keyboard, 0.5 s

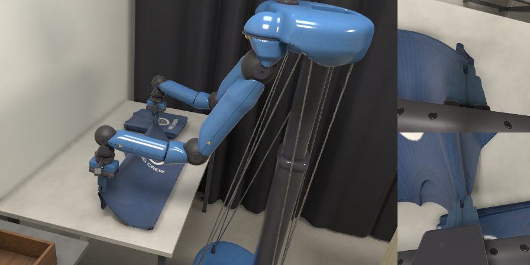R -158 792 1644, -7 100 1, -98 -7 20, 4. L -280 793 1039, -7 100 1, -98 -7 19, 4. Base. Camera 945, 5 45 89, 99 -10 0

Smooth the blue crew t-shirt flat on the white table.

R> d2 r4 s1 L> d2 r3
